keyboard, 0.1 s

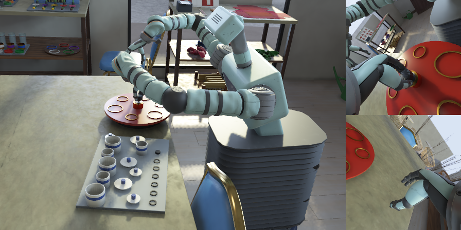R -140 614 1634, 0 100 0, -97 0 -24, 57, tips 13 4 105, 17 74 105, 3 74 105. L -99 672 1377, 0 100 0, -42 0 -91, 24, tips 13 -21 104, 17 -59 105, 4 -58 105. Base. Camera 765, 3 48 88, 100 -7 0

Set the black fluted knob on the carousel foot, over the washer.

L> q1 x1 thumb 0 4 1 index 0 -4 1 middle 0 -2 0
